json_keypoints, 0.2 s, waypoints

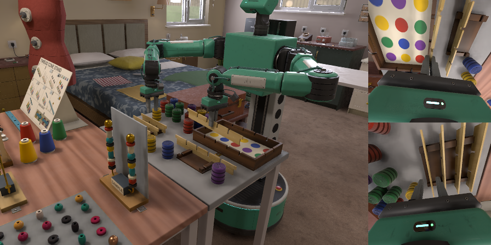R 630 -168 99, 0 0 -100, 100 5 0, 32. L 541 164 121, 1 -2 -100, 100 -3 1, 4. Base. Camera 1322 891 591, -59 -70 -41, -77 64 4
{"right": {"points": [629.0, -168.2, 219.4, 603.4, -169.1, 99.2, 655.7, -166.3, 99.5]}, "left": {"points": [539.6, 166.0, 241.4, 552.9, 163.3, 121.6, 529.2, 164.0, 121.3]}, "base": [0.0, 0.0, 0.000]}

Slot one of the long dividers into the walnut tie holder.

{"right": {"points": [630.0, -168.0, 218.8, 604.3, -169.0, 98.6, 656.6, -166.2, 98.9]}, "left": {"points": [446.6, 207.1, 234.4, 457.0, 203.0, 114.5, 437.0, 202.7, 114.5]}, "base": [0.6, 0.1, 0.000]}
